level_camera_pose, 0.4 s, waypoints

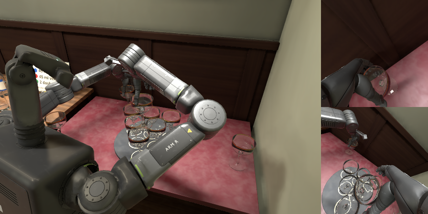R -70 426 753, 0 100 1, 31 -1 95, 96, tips 13 -21 118, 21 113 120, 4 113 121, -12 113 118, -27 107 100. L -197 609 1139, -1 100 -1, -31 -1 -95, 94, tips 15 13 123, 21 -95 125, 4 -96 125, -13 -92 122, -28 -88 109. Base. Camera 742, 0 54 84, 100 -1 0
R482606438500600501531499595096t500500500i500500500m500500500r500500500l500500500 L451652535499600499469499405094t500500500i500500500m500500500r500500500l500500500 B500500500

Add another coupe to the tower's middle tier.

R502608434t503502500l499503498 L453640528500600500464500407079t500483504i499509501m500506500r500501500
